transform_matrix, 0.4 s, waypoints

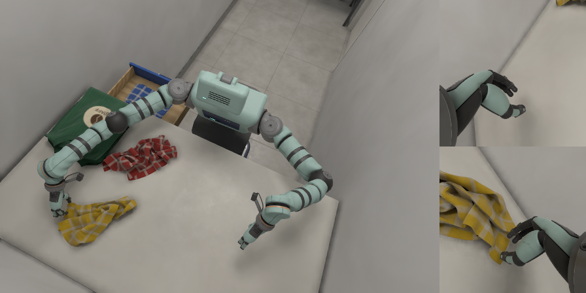R 777 -415 861, 0 0 -100, 98 21 0, 31, tips 12 18 104, 20 61 107, 3 61 106. L 620 277 972, 0 0 -100, -96 28 0, 30, tips 12 -18 104, 18 -61 105, 3 -60 105. Base. Camera 787 141 1898, -45 -9 -89, -38 92 10
right matrix: -0.208 0.978 0.003 0.777 0.978 0.208 0.002 -0.415 0.001 0.003 -1.000 0.861; gripper: 0.031; thumb: 0.012 0.018 0.104; index: 0.020 0.061 0.107; middle: 0.003 0.061 0.106
left matrix: -0.280 -0.960 0.001 0.620 -0.960 0.280 0.002 0.277 -0.002 -0.001 -1.000 0.972; gripper: 0.030; thumb: 0.012 -0.018 0.104; index: 0.018 -0.061 0.105; middle: 0.003 -0.060 0.105
base: 0.000 0.000 0.000

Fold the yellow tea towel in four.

right matrix: -0.213 0.977 -0.005 0.781 0.977 0.213 -0.005 -0.418 -0.003 -0.006 -1.000 0.833; gripper: 0.030; thumb: 0.013 0.018 0.105; index: 0.018 0.060 0.106; middle: 0.003 0.060 0.106
left matrix: -0.280 -0.960 0.001 0.620 -0.960 0.280 0.001 0.277 -0.002 -0.001 -1.000 0.972
